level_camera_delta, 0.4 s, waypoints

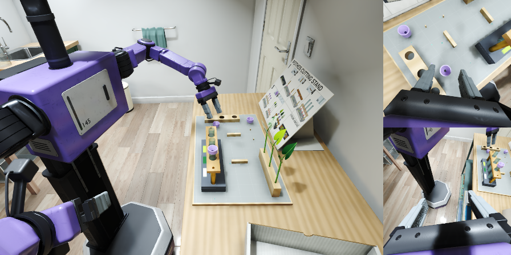R -234 343 236, -8 66 75, 95 -17 25, 94. L 79 540 881, 35 86 -38, -73 0 -68, 56. Base. Camera 1449, -3 57 82, 100 6 0

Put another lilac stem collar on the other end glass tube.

R500500500 L511553490501499501500 B500500500
